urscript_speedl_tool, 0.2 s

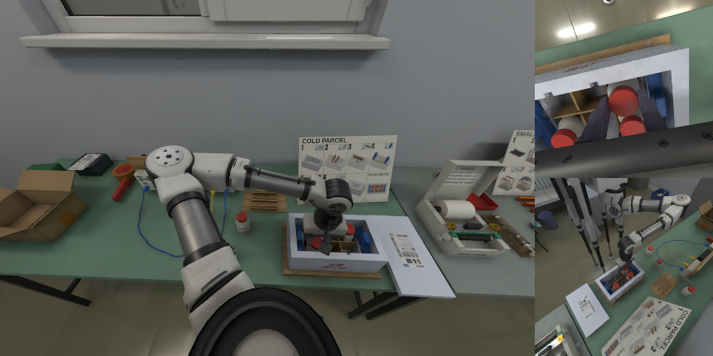R 157 538 264, 0 100 0, -100 0 4, 38. Base. Camera 661, 0 70 72, 100 0 0

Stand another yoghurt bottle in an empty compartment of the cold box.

speedl(in_tool([0.000, -0.001, 0.066, 0.00, 0.00, 0.00]), a=5)
rq_move(141)
set_base([0.000, 0.000, 0.00])
